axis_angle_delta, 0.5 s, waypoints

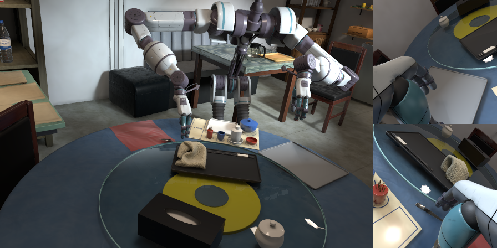R 508 -438 53, -3 0 -100, 100 1 -3, 119, tips 21 -14 152, 30 128 154, 6 130 155. L 622 99 206, 1 -1 -100, -98 20 -1, 77, tips 21 -9 153, 30 -106 155, 6 -106 155. Base. Camera 1977 -734 794, -88 19 -43, 16 98 9

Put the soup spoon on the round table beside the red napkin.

right position: -0.1 0.0 -1.6; thumb: 0.0 0.1 0.0; index: 0.0 0.2 0.0; middle: 0.0 0.0 0.0
left position: 0.0 0.0 0.0; gripper: 7.8; thumb: 0.0 0.0 0.0; index: 0.0 0.0 0.0; middle: 0.0 0.0 0.0
base: 0.0 0.0 0.0
